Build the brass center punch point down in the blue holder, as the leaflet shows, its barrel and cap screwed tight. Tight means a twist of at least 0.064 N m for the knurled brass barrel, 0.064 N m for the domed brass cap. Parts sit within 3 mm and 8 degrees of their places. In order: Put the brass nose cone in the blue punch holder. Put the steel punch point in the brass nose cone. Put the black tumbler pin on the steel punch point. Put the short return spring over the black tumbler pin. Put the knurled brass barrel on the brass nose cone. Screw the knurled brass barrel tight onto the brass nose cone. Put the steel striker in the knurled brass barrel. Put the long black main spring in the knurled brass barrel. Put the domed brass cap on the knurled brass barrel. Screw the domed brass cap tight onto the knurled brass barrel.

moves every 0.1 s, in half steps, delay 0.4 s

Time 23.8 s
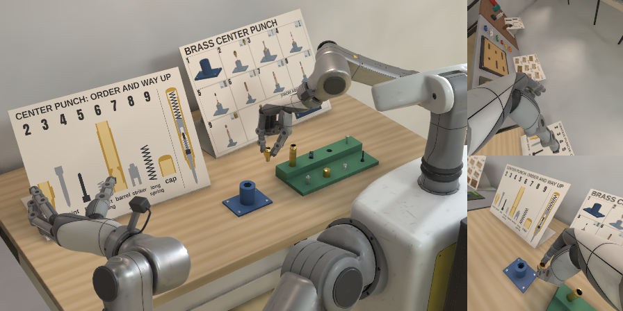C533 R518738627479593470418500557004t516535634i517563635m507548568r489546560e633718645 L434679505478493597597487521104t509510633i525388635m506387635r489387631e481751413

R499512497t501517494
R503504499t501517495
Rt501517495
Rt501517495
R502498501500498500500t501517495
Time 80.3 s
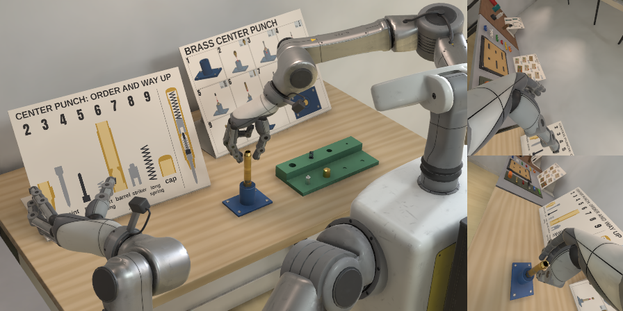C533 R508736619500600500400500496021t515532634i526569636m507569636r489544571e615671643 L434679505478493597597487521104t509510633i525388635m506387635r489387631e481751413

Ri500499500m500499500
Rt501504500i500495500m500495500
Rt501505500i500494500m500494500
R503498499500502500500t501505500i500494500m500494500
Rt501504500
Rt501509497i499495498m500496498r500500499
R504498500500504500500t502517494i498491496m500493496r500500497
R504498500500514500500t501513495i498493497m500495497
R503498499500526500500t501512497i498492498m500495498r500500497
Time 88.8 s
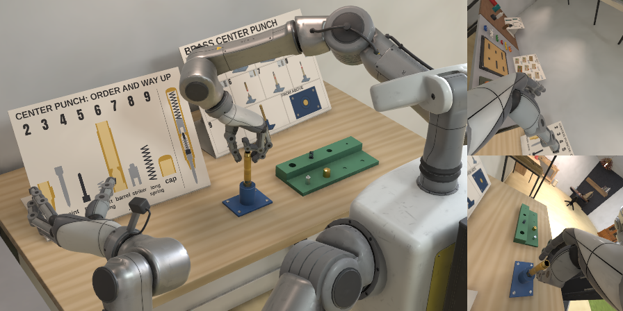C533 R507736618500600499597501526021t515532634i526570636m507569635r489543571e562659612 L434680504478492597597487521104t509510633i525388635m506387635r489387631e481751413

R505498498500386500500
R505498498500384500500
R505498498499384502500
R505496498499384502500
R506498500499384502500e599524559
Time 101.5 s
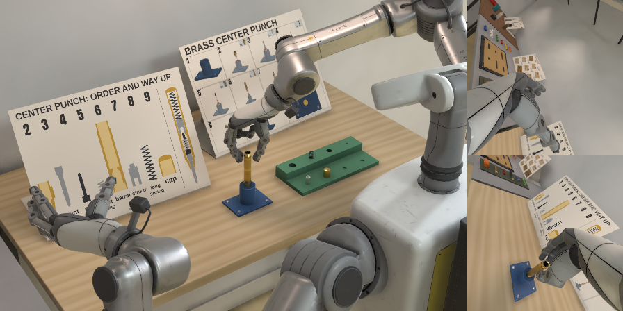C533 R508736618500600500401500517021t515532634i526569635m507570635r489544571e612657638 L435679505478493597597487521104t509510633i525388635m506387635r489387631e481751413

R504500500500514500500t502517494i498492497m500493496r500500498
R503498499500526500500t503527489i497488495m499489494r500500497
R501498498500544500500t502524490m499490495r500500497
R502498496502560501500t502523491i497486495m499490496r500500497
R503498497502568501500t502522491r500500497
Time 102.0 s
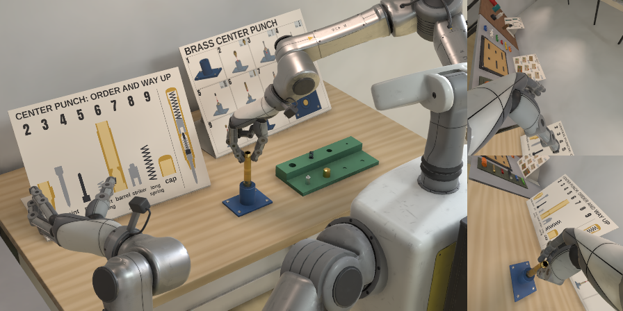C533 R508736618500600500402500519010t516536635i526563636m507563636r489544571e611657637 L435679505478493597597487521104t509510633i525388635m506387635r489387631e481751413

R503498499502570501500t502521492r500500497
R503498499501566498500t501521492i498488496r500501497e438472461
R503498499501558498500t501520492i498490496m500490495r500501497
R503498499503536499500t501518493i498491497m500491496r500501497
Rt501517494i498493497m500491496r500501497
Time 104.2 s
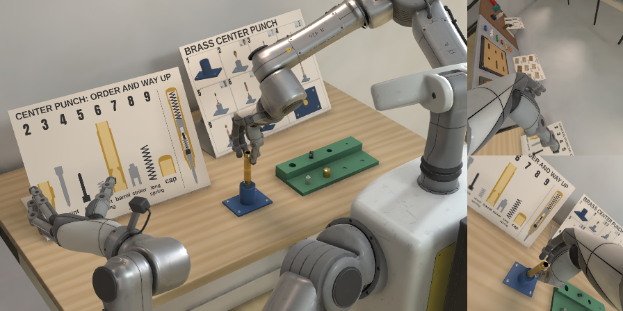C533 R508735618500600500446500584024t515531634i526571635m506572636r489544567e594643624 L434679505478493597597487521104t509510633i525388635m506387635r489387631e481751413

hold
hold
hold
R504498500
Rt499496501i499506502m499496497
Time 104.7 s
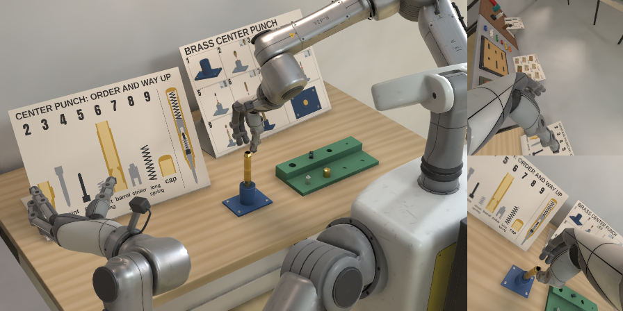C533 R508727618500600500446500584024t515530634i526570635m507571636r489543571e597640623 L435679505478492597597487521104t509510633i525388635m506387635r489387631e481751413

Rt497484502i497520503m499483484
Rt495471501i494532501m499477466
Rt495467499i495533498m500482453
Rt496474496i494523496m500492466
Rm501499483
Rm501500494
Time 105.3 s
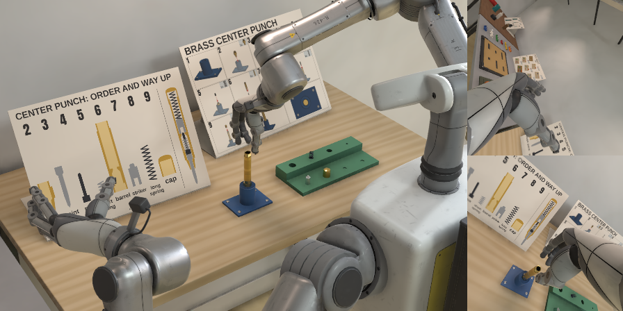C533 R508727618500600500446500584033t514521636i524583638m506559626r489543571e597640623 L434679505478493597597487521104t509510633i525388635m506387635r489387631e481751413

Rt500498500m501501495
R504498502t501505501i500498501
R513492505497502503500t501509501i499495501
R528488512495502507500t502512501i499492501
R554500522493500512500t502511500i500490500
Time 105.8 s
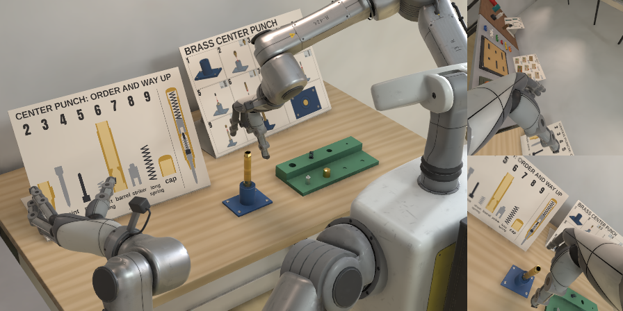C533 R508727618500600500446500584072t509490633i517612634m507546583r489543571e597640623 L434679505478493597597487521104t509510633i525388635m506387635r489387631e481751413

R573520533491500516500t502511500i500490500e590516533
R585538540489500521500t502510500i500490500e608530538
R588548539486500524500t502510500i500490500e618544540
R588554539485500526500t502511500i500489500e623556538
R584556537484500528500t502510500i500489500e622562529
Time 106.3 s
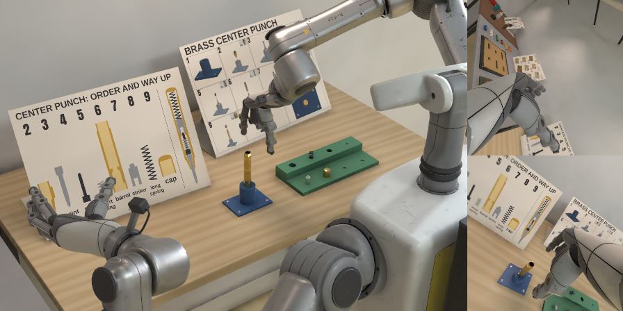C533 R515727621494600496447500585054t511504634i516601636m507547580r489543571e605640626 L434680504478492597597487521104t509510633i525388635m506387635r489387631e481751413

R582558536485500526500t502509500i500489500e618564519
R577558534486500522500t501508500i500489500e609560509
R564552529490500518500t501507500i500489500e584552502
R550542521492502514500t501506500i500495500e559540499
R533528514494502508500t500501500i500496500e538526498
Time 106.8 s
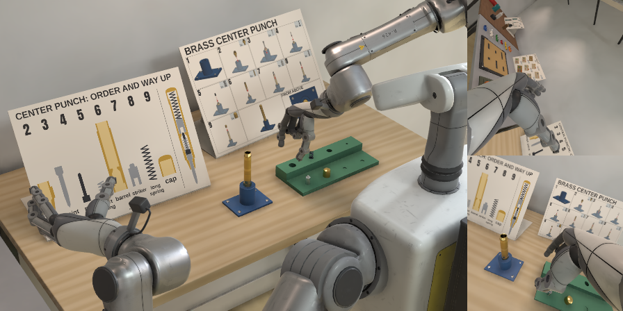C533 R535740631471594484447498585030t513519634i516585636m507547580r489543571e635652635 L435679505478492597597487521104t509510633i525388635m506387635r489387631e481751413

R521518507i500499500
R510508502499500502500t500504499i501492498m500500499r500500499
R504504502t500501500i500499500m499500500r500501500
Rt500502500i500498500
Rt500506499i500494499m500500499r500500499
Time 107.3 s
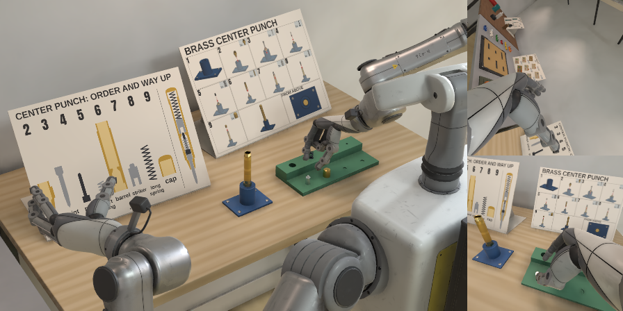C533 R548751637460589477447498585017t515527634i516574636m507547580r489543571e656664636 L435679505478493597597487521104t509510633i525388635m506387635r489387631e481751413

Rt499500500i499500500m500500501r500500501
Ri499503500
R503500499i499505501m500500501r500500501
hold
R501502498
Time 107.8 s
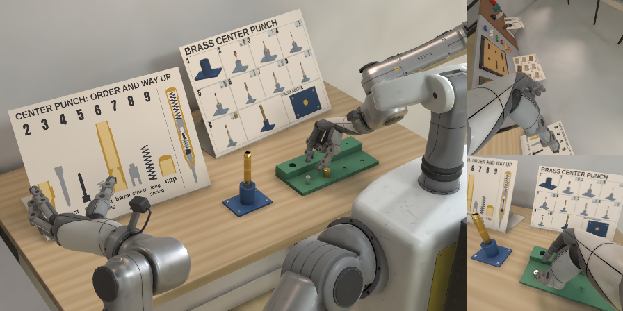C533 R549752637459588477447498585009t515531633i517567635m507547579r489544571e657665636 L435679505478493597597487521104t509510633i525388635m506387635r489387631e481751413

R497512497
R494524493
R492534492500502500500
R490536492
R492528494
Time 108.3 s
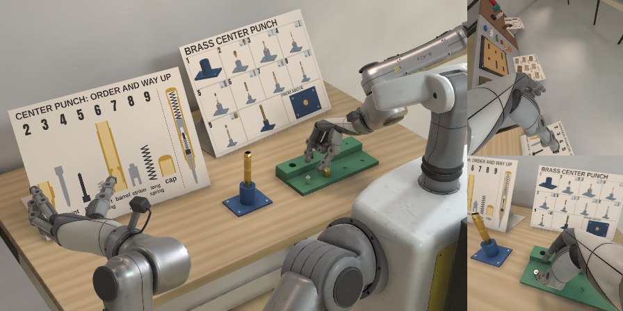C533 R548753637459588477447498585014t515529634i516572636m507547580r489544572e657665636 L435679505478493597597487521104t509510633i525388635m506387635r489387631e481751413

R495520496
R499510497
R501504498
R503502499
hold
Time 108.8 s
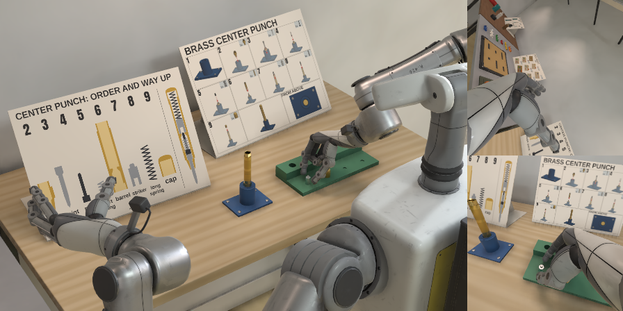C533 R546761636459588477448498585014t515529634i516572636m507547580r489544572e652671640 L435679505478493597597487521104t509510633i525388635m506387635r489387631e481751413

R503500499
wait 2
Rt500503500i500496500
Rt501505500i501495500
Ri501494500
Rt501504500i501494500
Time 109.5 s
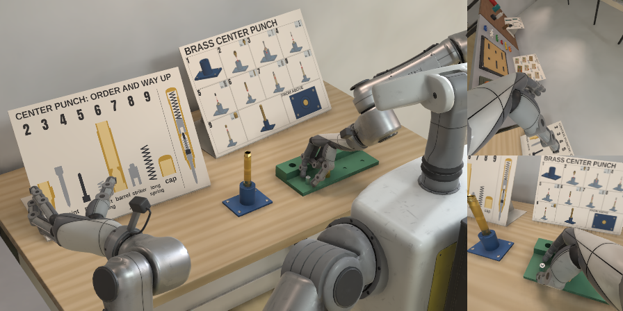C533 R546762635459588477448498585014t515529634i516572636m507547580r489544572e651673640 L435679505478493597597487521104t509510633i525388635m506387635r489387631e481751413

Rt500503500i500495500
Rt500503500i500495500
Rt500503500i500494500
Rt501503500i501494500
Rt500499500i500498499
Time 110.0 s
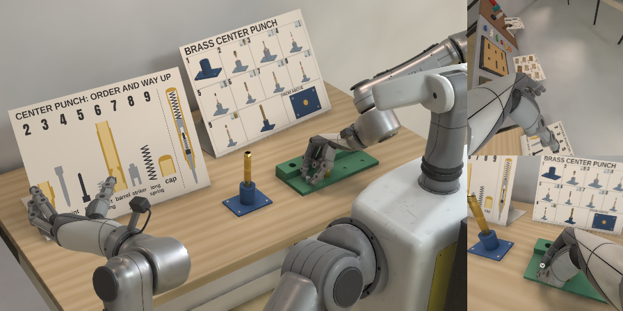C533 R546762635459588477448498585005t516534634i517565636m507547580r489544572e651673640 L435679505478493597597487521104t509510633i525388635m506387635r489387631e481751413

Rt500505499i501495498m500500499r500500499
Rt501509497i502492496m500500496r500500497
Rt501510497i501492497
Rt501509497i501492497m500500496r500500497
Rt501508498m500500497r500500497
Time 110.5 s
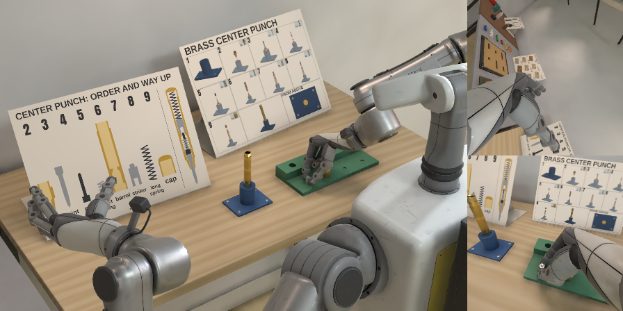C533 R546762635459588477448498585002t516535634i517560636m507547580r489544572e651673640 L435679505478493597597487521104t509510633i525388635m506387635r489387631e481751413

R501488498500498500500t501508498m500500497r500500497
R497470497t501508498m500500497r500500497
R484448491502496496500e482454490
R464430483504490491500t501508498m500500497r500501497
R445420477508484486500
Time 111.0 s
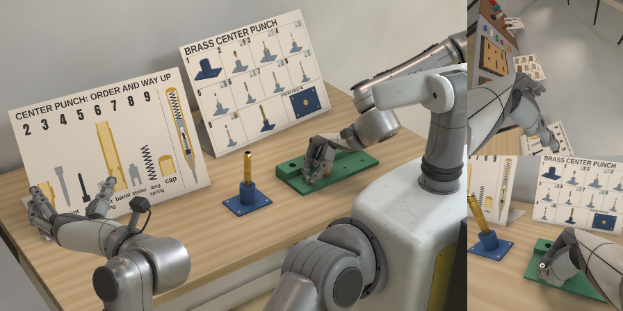C533 R546762635459588477448498585000t516537634i517560635m507547575r489544567e651673640 L435679505478493597597487521104t509510633i525388635m506387635r489387631e481751413

R432418472511482485500t501508498m500500497r500501497
R427422467511480485500
R426426465511480485500t501508498m500501497r500501498
R424430464512480486500e416446478
R422434463512480488500e415454475
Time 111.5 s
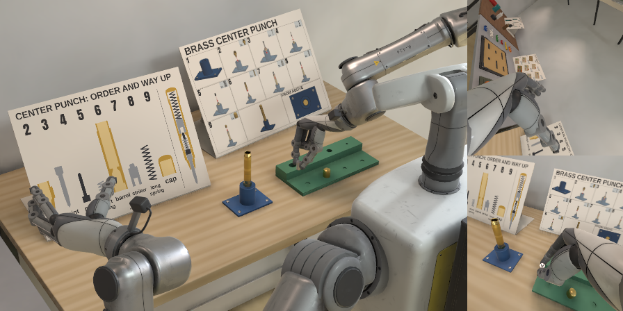C533 R537747632467592478441499581000t516537634i517559635m507547571r489545563e645660638 L435679505478492597597487521104t509510633i525388635m506387635r489387631e481751413

R426444465511482489500
R435458469508486492500
R453476478506492496500
R471492486503496499500
R486500492502498501500
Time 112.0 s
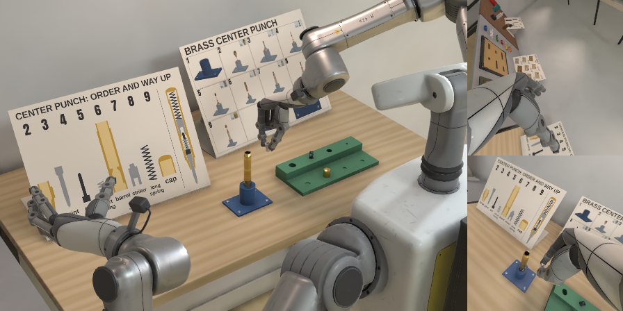C533 R517729623484597483427500569001t516537634i517560635m507548568r489546561e623645632 L434679505478492597597487521104t509510633i525388635m506387635r489387631e481751413

R497502497
hold
R503502499
hold
hold
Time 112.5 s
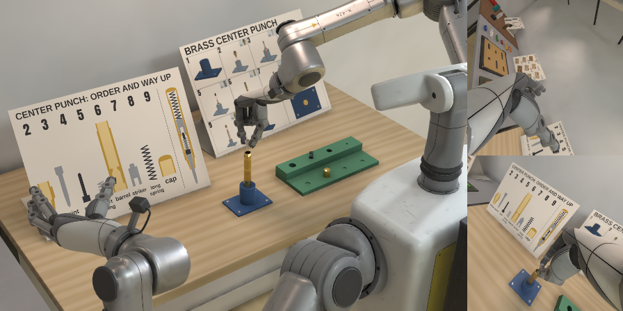C533 R507726619488598486424500564001t516537634i517560635m507548568r489546561e611643630 L435679505478493597597487521104t509510633i525388635m506387635r489387631e481751413

hold
R502504501
R501510503501500498500
R501510503
R502508501
R501504498
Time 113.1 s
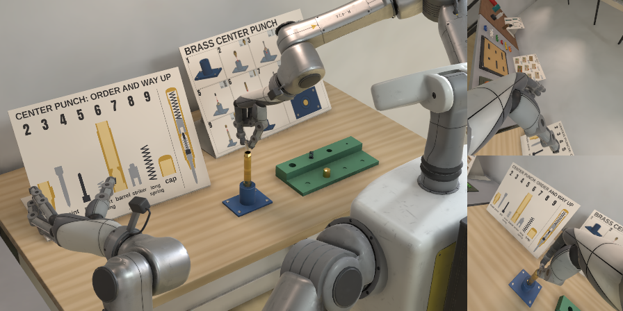C533 R507726619488598486424500564001t516537634i517560635m507548568r489546561e611643630 L434679505478493597597487521104t509510633i525388635m506387635r489387631e481751413

R500500496
R500500494
R500500496499502502500
R503500499492502508500
R507500503485500515500
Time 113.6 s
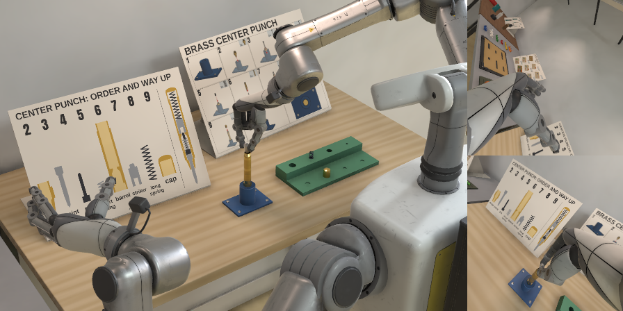C533 R507729619489598487423500564001t516537634i517559635m507548568r489546561e609644630 L434679505478493597597487521104t509510633i525388635m506387635r489387631e481751413

R511504509479500519500
R513506510476500522500e547540528
R511506509476500520500e544540525
R510504508480500518500e538538522
R507504505486500512500e522528516
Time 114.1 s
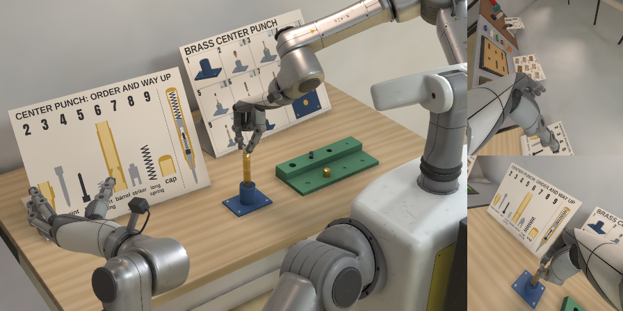C533 R506729618484597482424500565001t516537634i517560635m507548568r489546561e612646632 L434680504478492597597487521104t509510633i525388635m506387635r489387631e481751413

R504504502
hold
Rt501509497i501492498r500501499
hold
hold
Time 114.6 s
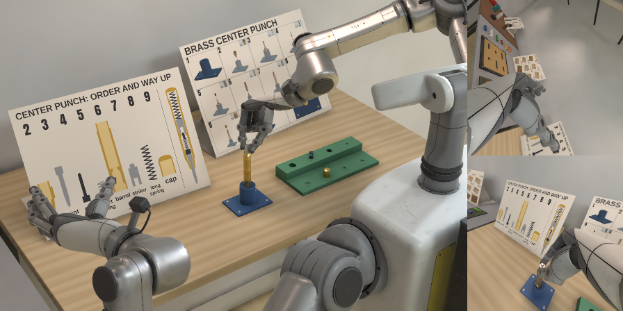C533 R508730620469589465424499565001t516537634i517559635m507548568r489546561e622655637 L435679505478493597597487521104t509510633i525388635m506387635r489387631e481751413

Rt501506499i501493498
R503500499500498500500t500502500i500498499
Rt500499500i500500499
R503498499i500501500
Rt500499500i500501500
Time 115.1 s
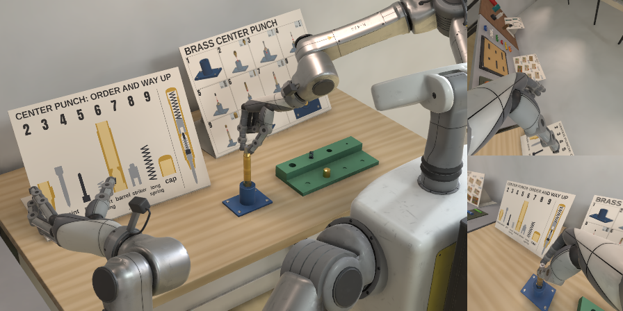C533 R508731620469588465424499565000t516538634i517560636m507548568r489547560e622655638 L434679505478493597597487521104t509510633i525388635m506387635r489387631e481751413

Rt500499500i500501500
Rt500497500i500503500
R504496500t499494500i499508500m500499503r500498504
R509482504500502500500t499492500i499510500m500500505r500497507
R515466511499502502500t499494500m500497506r500497507
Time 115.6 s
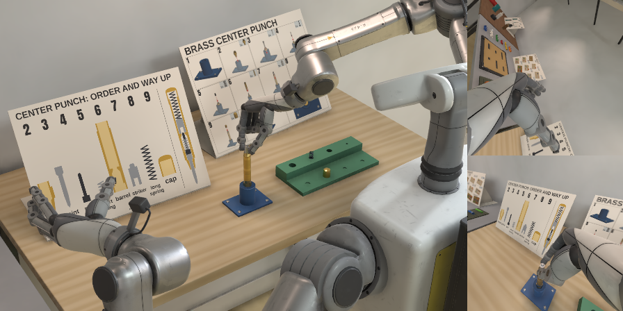C533 R508731620469588464424500564003t516536634i517562636m507548568r489547560e622655638 L434679505478493597597487521104t509510633i525388635m506387635r489387631e481751413

R534466527498506504500t500498500m500499507r500499506
R555478545496512505500t500501500m500501505r500500505
R573500559492516508500m500501505e584516500
R583520565492520510500e590522498
R588534565489522511500r500500501e588528496
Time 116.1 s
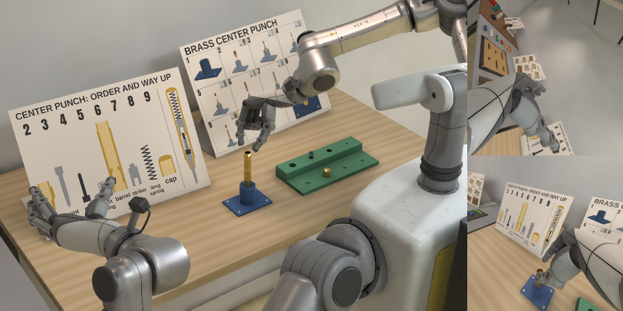C533 R509727621469588465424499565015t515528634i517571636m507547572r489544566e625655637 L434680505478492597597487521104t509510633i525388635m506387635r489387631e481751413

R587538562491524511500m500500501e586530492
R583544561491526511500e577534491
R583548561491526511500e572532489
R581550560493524512500e566532486
R576550558493522512500e557534487
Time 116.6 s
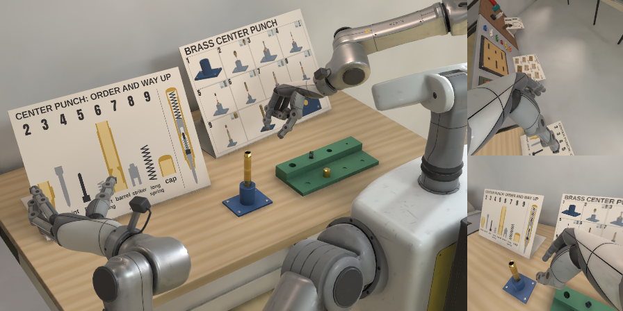C533 R526728635457583465435499576014t515529634i516572636m507547579r489544571e646659637 L435679505478492597597487521104t509510633i525388635m506387635r489387631e481751413

R566546549495518511500e546532489
R555540540497514507500
R537528526498510504500
R522518516
R510510506500502500500
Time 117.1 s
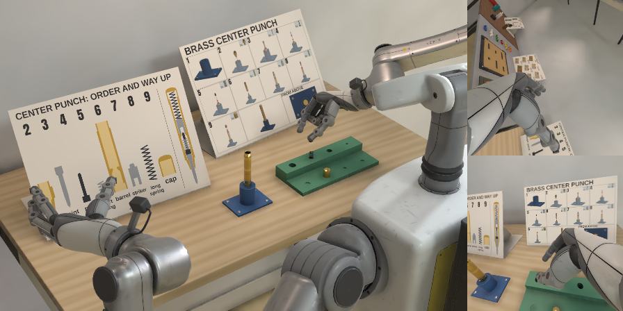C533 R546741651441575470453499588014t515529634i516572636m507547580r489543571e665667634 L435679505478493597597487521104t509510633i525388635m506387635r489387631e481751413

R504506502
hold
R500500500
hold
hold
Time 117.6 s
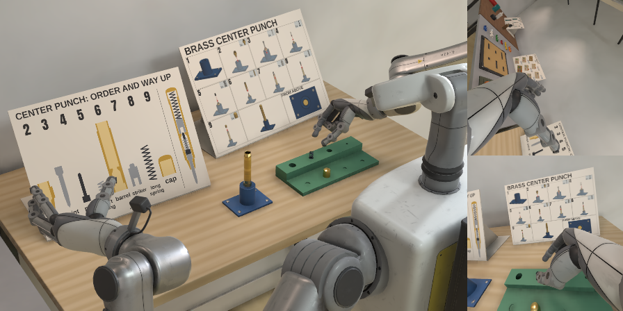C533 R555748658436572473460499592014t515529634i516572636m507547580r489543571e671672632 L435679505478493597597487521104t509510633i525388635m506387635r489387631e481751413

hold
hold
hold
R501498498
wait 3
R493512495
R486524492499502502500
R484532491
R484530491
R486524492
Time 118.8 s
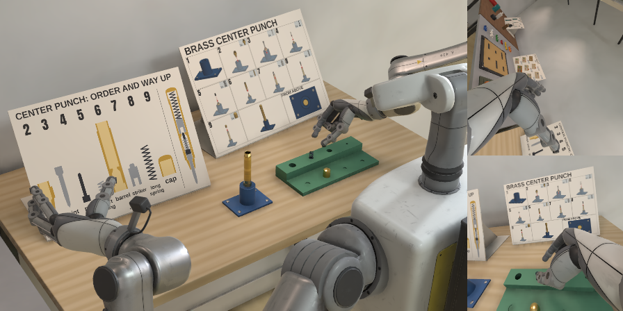C533 R554748659436572473460499592014t515529634i516572636m507547580r489543571e671672632 L435679505478493597597487521104t509510633i525388635m506387635r489387631e481751413

R492516494
R497510497
hold
R501502498
hold
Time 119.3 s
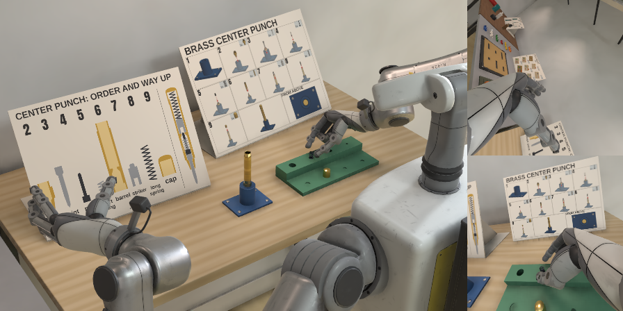C533 R550756657435571473461499592014t515529634i516572636m507547580r489543571e668680636 L435679505478493597597487521104t509510633i525388635m506387635r489387631e481751413

hold
R501498498
hold
hold
Rt500502500i500497500
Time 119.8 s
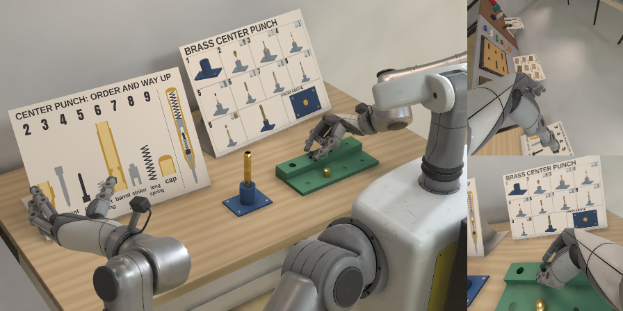C533 R549757656435572474461499592014t515529634i516572636m507547580r489543571e668682636 L435679505478493597597487521104t509510633i525388635m506387635r489387631e481751413

Rt501505500i500494500
Ri500494500
Rt501504500i501493500
Rt501504500i501493500
Ri501493500
Rt501504500i501493499
Rt501504500i501493499
Rt500502500i500496499
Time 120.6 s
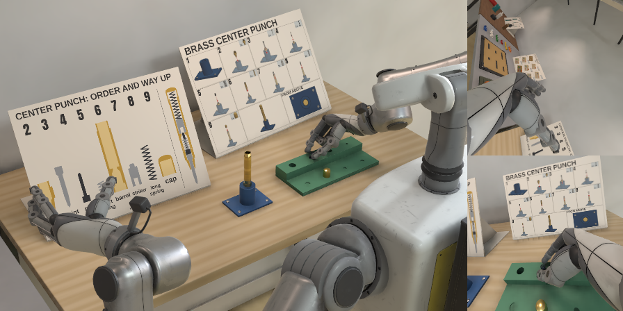C533 R549757656435572474461499592006t516534634i517566636m507547580r489543571e668682636 L435679505478493597597487521104t509510633i525388635m506387635r489387631e481751413

Rt500504498i500495498m500500498r500500498
Rt500504498m500500497r500500497
Rm500500496r500500497
R501496498500498500500t500504499m500500497r500500497
R501480498
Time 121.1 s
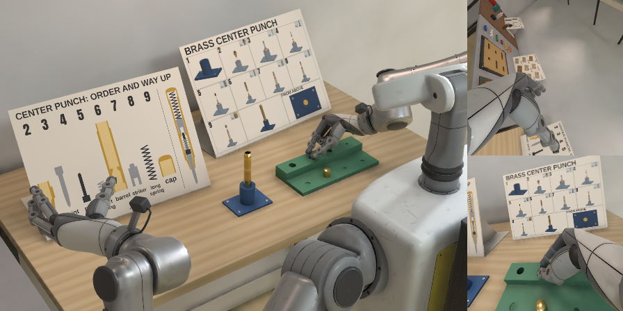C533 R549757656435572474461499592001t516536635i518559636m507547580r489543571e668682636 L435679505478493597597487521104t509510633i525388635m506387635r489387631e481751413

R501460498
R497444492501500498500m500500498r500501498
R485434483502498494500
R462428467504492491500
R439428449505488489500e449452509
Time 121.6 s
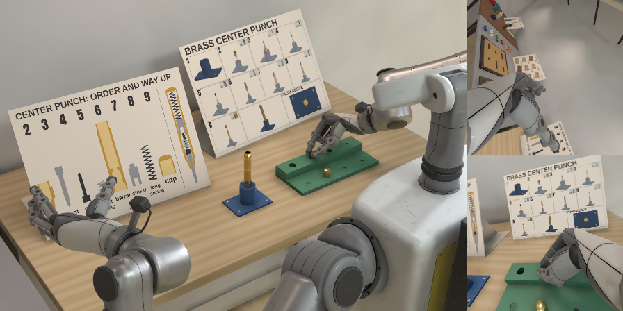C533 R549756657436572473460499592001t516536634i518559635m507547575r489544567e668681636 L435679505478493597597487521104t509510633i525388635m506387635r489387631e481751413

R426434434506486485500e429452514
R422440428509484484500e420456514
R419446425509482484500e410458512
R416448426509482484500e401456509
R417452424511484485500e394456504
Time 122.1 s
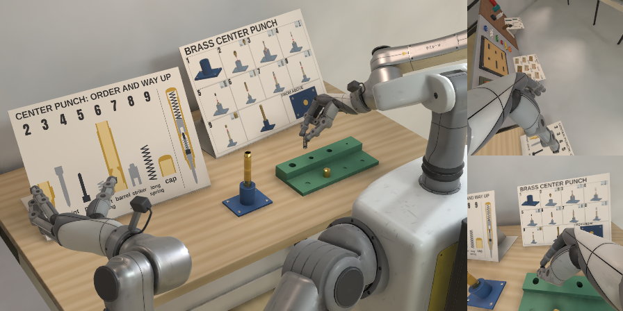C533 R542740650441576472456499590001t516536634i518559635m507547574r489545565e663670635 L435679505478493597597487521104t509510633i525388635m506387635r489387631e481751413

R419456425510486487500e395460497
R429466431509488489500e404466492
R440474441506490492500e418474490
R459482459504494495500
R476490475503496499500
